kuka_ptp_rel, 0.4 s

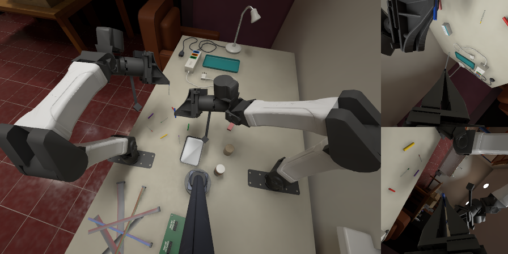R joints 56 -1 133 -28 59 36, 212 115 922, 5 98 -22, -72 18 67, 5. L joints -2 -32 125 37 38 4, 299 170 988, 49 -78 -39, 54 63 -56, 2. Camera -95 11 1388, 48 8 -87, 17 -99 0

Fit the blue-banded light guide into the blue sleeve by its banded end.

R: GRIP(0.0)
L: PTP_REL {A1 1.05, A2 -8.24, A3 9.06, A4 -9.42, A5 -1.67, A6 14.75}
L: GRIP(0.0)
